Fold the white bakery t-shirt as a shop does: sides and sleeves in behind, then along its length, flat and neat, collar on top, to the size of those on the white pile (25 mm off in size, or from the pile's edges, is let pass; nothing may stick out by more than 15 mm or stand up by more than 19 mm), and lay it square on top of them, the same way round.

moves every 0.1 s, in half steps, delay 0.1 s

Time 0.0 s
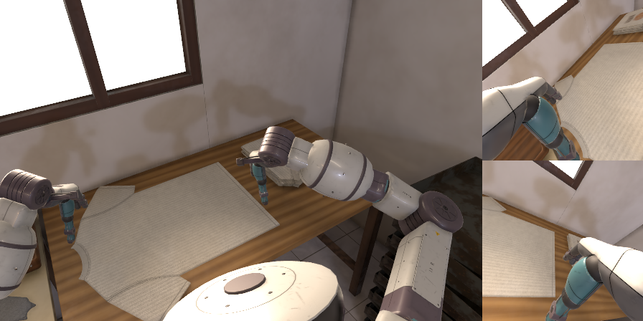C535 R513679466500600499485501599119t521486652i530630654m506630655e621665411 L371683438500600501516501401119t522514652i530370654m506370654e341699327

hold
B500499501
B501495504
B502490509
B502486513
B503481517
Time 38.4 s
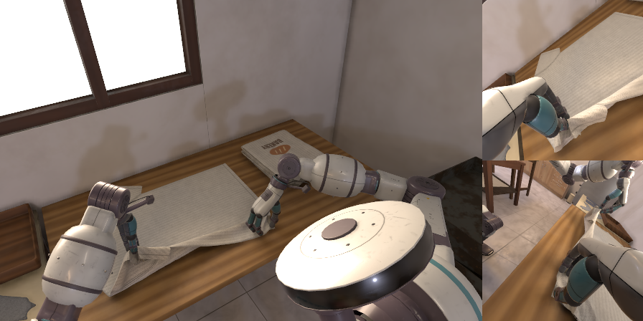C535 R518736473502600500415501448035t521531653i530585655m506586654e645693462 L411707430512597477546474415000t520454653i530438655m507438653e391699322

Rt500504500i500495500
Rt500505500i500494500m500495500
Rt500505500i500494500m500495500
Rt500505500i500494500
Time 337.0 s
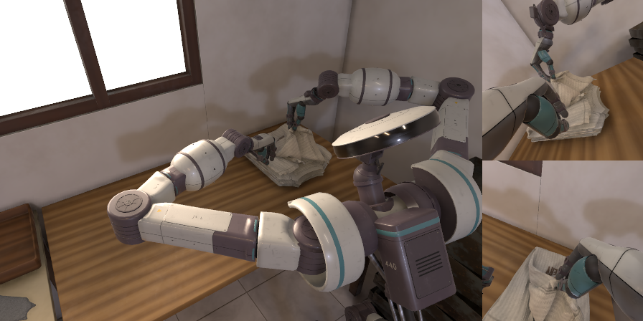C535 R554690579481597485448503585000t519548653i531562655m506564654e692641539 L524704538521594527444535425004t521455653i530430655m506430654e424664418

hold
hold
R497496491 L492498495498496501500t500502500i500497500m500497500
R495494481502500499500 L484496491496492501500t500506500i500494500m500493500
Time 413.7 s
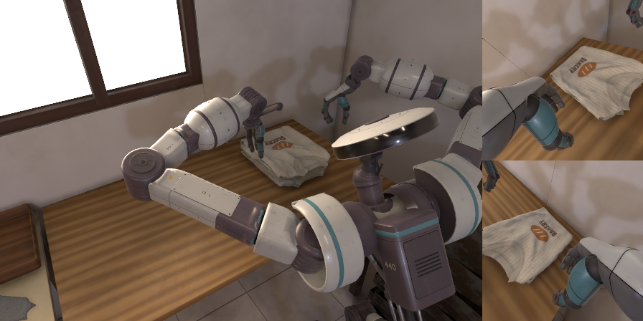C535 R604688588513597478427524564059t521519653i530598654m506598655e714644526 L514688533514597478521475405069t521486653i530397654m505397655e432642437

R507488495t500488500i500512500m500511500e506508498 L500488489501500502500t500512500i500489500m500489500
R506488494500502500500t500488500i500511500m500511500e508512497 L500488489t500512500i500489500m500489500
R508488493t500488500i500511500m500511500e508512497 L500488489t500512500i500489500m500489500
R508486493t500488500i500511500m500511500 L500486487t500511500i500489500m500489500
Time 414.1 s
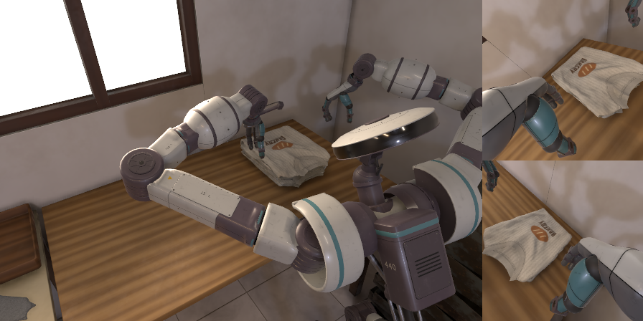C535 R606686587513597478427524564088t521504653i530612654m505612655e715646525 L514686531513597478521476405098t521501653i530383655m505383655e432641436

R508484493503502501500t500489500i500510500m500511500 L500484487502498499500t501511499i500493501m501489500
R510484492t500489500i500507501m500511500 L500484487t501509498i500495500m501490499
R510484492t500490499i500507500m500511500 L500482487501500502500i500495499
R510484492i500505500 L500484487501500502500
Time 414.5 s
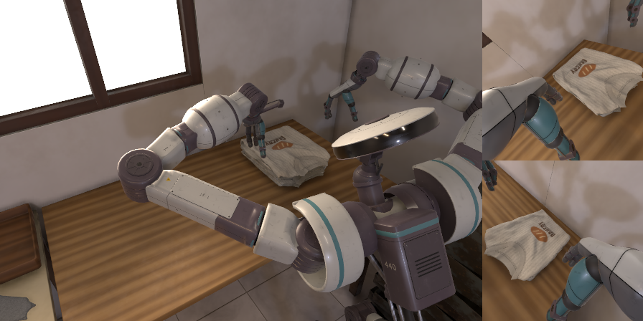C535 R608682585512597479428523565115t521489653i530624655m505626655e717647523 L513682528513597480522477405119t522513652i530376655m506370654e432640433

R508484493502502499500i500506499 L500486487t500501500
R508482493 L499484485
R510482492 L499482485501500502500i500498499
R510484492500502500500e506512498 L500482487
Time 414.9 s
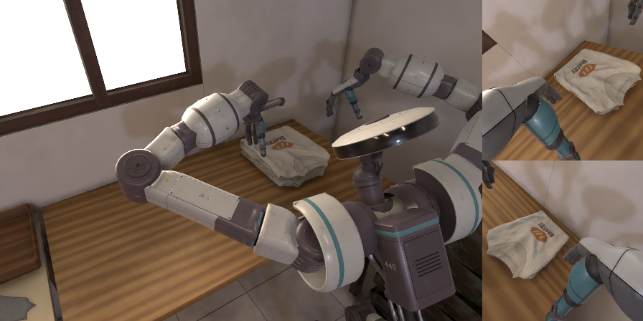C535 R610678583512597480428522566119t521487652i530628654m505630655e719646522 L513679525512597480523478405119t522514652i530372654m506370654e431639431

R510486492e506512498 L502482487500498500500
R511486494500502500500e507506495 L500484487500498500500
R508482493 L498486488
R508486493502502499500 L500486487501500502500
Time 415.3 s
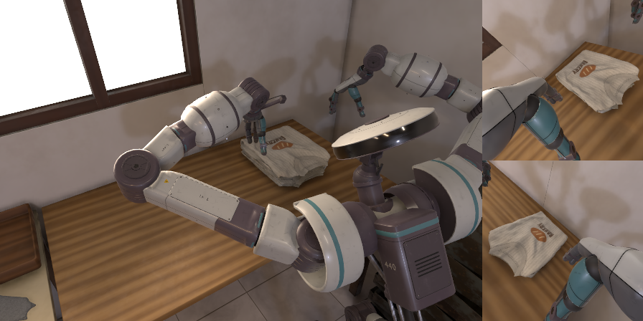C535 R612675582511597481429522567119t521487652i530628654m505630655e720648521 L513675522512597481524479405119t522514652i530375655m506370654e431638429

R506486494 L500486489e502488493
R508488493 L500486489e500488489
R509488495501500502500 L500488489500498500500
R507488495 L501490491
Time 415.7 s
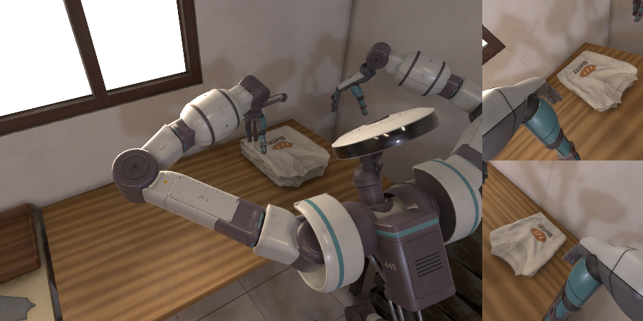C535 R614673581511598481430521568119t521486652i530628654m505630655e721647520 L513672520511598481524479405119t522514652i530375655m506370654e431636428

R505488496500502500500 L500490494e496510501
R505492496 L500490494e496516506
R503494497 L498494494501500502500e498514507
hold
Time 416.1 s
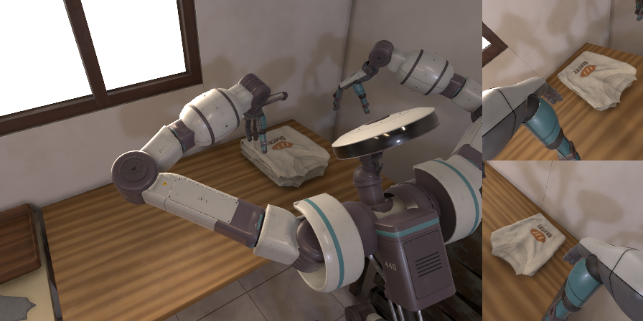C535 R615670580511598482430521569119t521486652i530628654m505630655e722647519 L513670518511598482525480405119t522514652i530375655m506370654e430638428

L502500499500500500500
L502498499
R500500500
hold
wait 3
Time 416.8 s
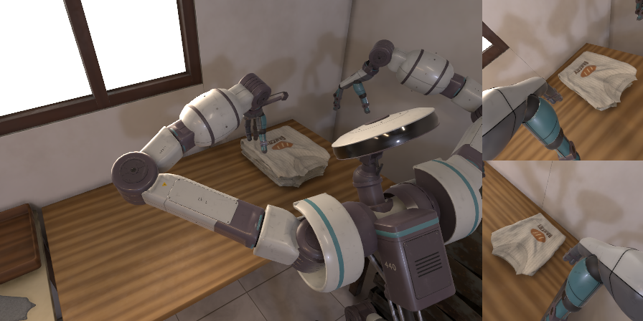C535 R615670580511598481430521569119t521486652i530628654m505630655e722647519 L513670518511598482525480405119t522514652i530375655m506370654e430638428

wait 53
L502506523t500493502i500499500m500504501
L504510547t500489502i500503500m500507501
L505516560503500501500t500487501i500507499m500510500
L504516564t500488500i500509500m500511500
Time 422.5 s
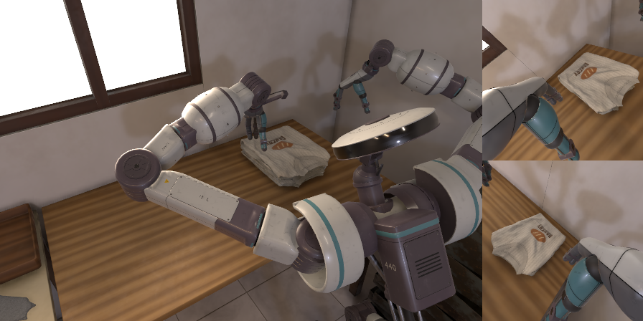C535 R615670580511598482430521569119t521486652i530628654m505630655e722647519 L514672527511598483525480405106t522504654i530379655m506376655e432639434

L504518564503500501500t499491499i500509499m500511499e515500541
L505518566t499491500i500509500m500511500e518498544
L506522568505498502500t500490500i500511500m500511500e518502544
L504524571t500489500i500511500m499511500e518506543
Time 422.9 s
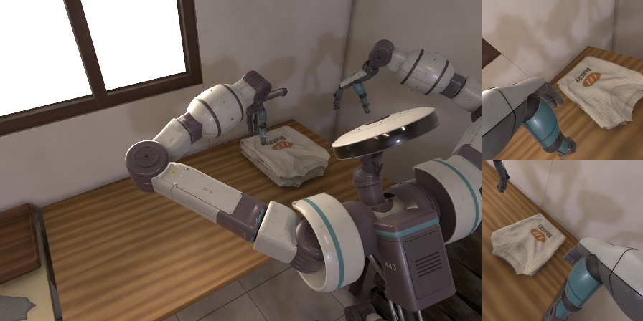C535 R615670579511598482430521569119t521486652i530628654m505630655e722647519 L515676541510598484525482405081t521492653i530391655m506390654e436639444

L504528569505500502500t500489500i500511500m499511500
L503528567505500502500t500490500i500511500m500511500
L503528567505498502500t500491500i500511500m500511500
L504530563505498502500t500491500i500511500m500512500
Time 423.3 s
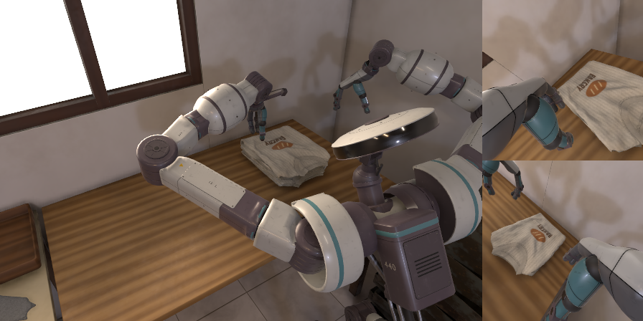C535 R615670580511598482430521569119t521486652i530628654m505630655e722647519 L515682556508599486526484405055t521479653i530405655m506404654e441642454

L504532558505500502500t500491500i500506500m500510500e519506534
L503534556505500502500t500493500i500506500m500505500
L501534551505500502500t500497500m500503500
L500536547505498502500m500501500
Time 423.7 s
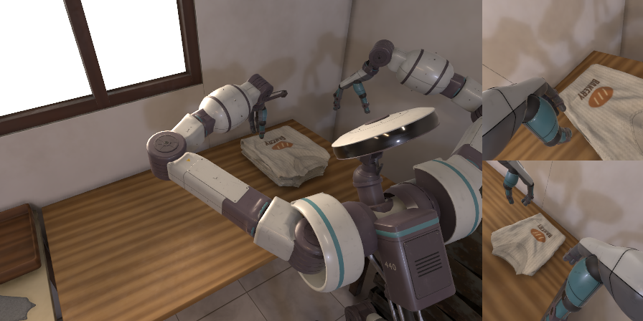C535 R615670580511598482430521569119t521486652i530628654m505630655e722647519 L516689569507599488526487404037t521471653i530413655m506413654e445644462

L501536542505498502500t501494499i500506499m500504500
L501536538505500502500t500499500i500501500m501500500
L501536532505500502500i500499500m500501500
L499536528505498502500m500499500
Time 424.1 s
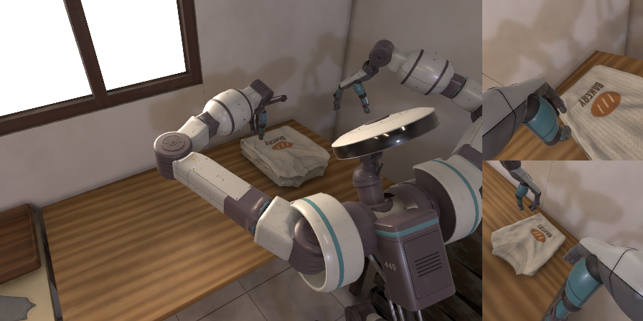C535 R615670580511598482430521569119t521486652i530628654m505630655e722647519 L516697577505599491527490404033t522469653i530416655m506414654e448648467

L498534524505500502500e506510511
L499532520505500502500
L499532515505498502500
L500532513505498502500
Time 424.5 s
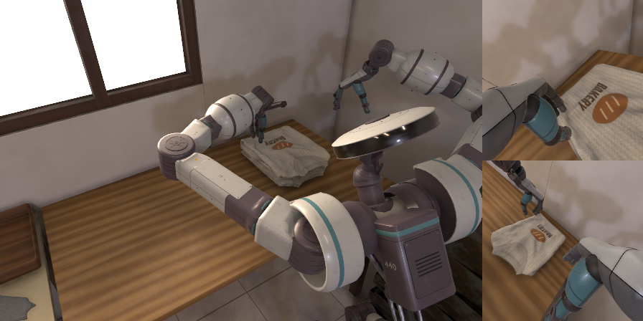C535 R615670580511598482430521569119t521486652i530628654m505630655e722647519 L516704582503600494528493404035t521470653i530414655m506414654e449651470

L500530511
L499528509503500501500
L498526505503500503500
L499524503505500502500
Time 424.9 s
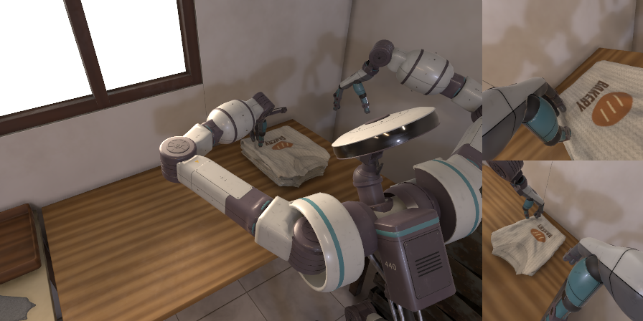C535 R615670580511598481430521569119t521486652i530628654m505630655e722647519 L516709584502600496529495404035t521470653i530414655m506414654e449654471

L499522503e497508499
L499520503503500501500e501504502
L501516502503500501500e501506502
L500514500e501506502
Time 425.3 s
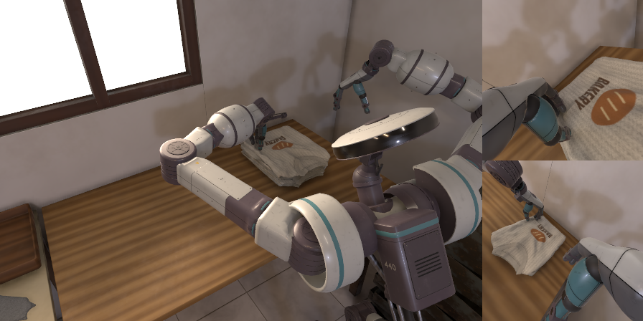C535 R615670580511598482430521569119t521486652i530628654m505630655e722647519 L515714585501600498529498404035t521470653i530414655m506414654e449656471

L499514498503498501500e497504497
L499512498
L500506500
hold
